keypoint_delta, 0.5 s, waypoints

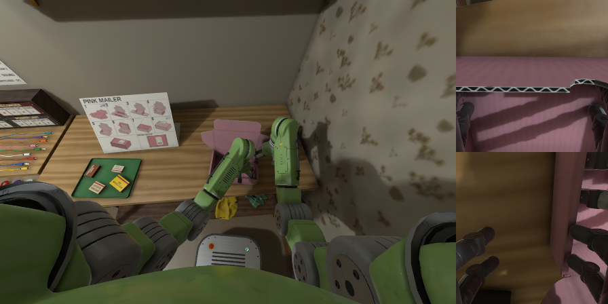R 192 697 406, -7 100 6, -99 -7 7, 77, tips 18 -46 147, 18 47 145, -18 46 146, -18 -46 146. L 58 764 352, 0 100 2, -99 0 11, 126, tips 18 74 147, 18 -74 146, -18 -74 147, -18 74 147. Base. Camera 779, 0 84 54, 100 0 0

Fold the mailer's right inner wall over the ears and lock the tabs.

R489477474513493499522507501t500500500i500499505m500499501r500500500 L468438501534505492488494501t500485501i500517501m500517500r500483500 B500500500
